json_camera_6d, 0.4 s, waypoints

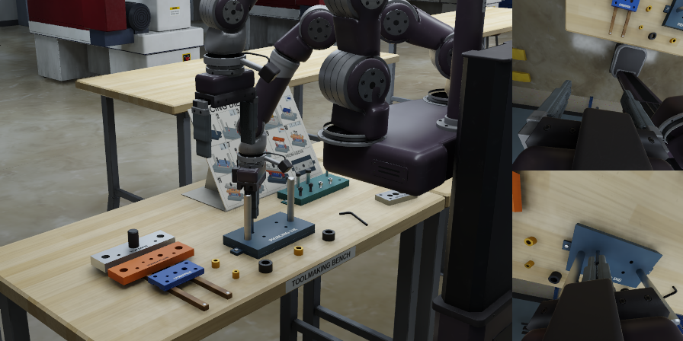R -10 102 1697, 0 95 33, 25 -32 92, 7. L -51 -47 1186, 1 94 33, 69 -24 68, 94. Base. Camera 736, 0 -94 -33
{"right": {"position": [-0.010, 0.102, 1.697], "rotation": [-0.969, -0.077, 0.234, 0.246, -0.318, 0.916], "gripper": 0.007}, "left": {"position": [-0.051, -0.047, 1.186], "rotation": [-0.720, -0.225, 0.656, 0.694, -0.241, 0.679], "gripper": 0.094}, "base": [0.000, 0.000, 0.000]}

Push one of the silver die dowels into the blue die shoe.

{"right": {"position": [-0.009, 0.109, 1.698], "rotation": [-0.969, -0.070, 0.236, 0.246, -0.319, 0.915], "gripper": 0.000}, "left": {"position": [-0.051, -0.048, 1.186], "rotation": [-0.720, -0.226, 0.656, 0.694, -0.240, 0.679], "gripper": 0.094}, "base": [0.000, 0.000, 0.000]}
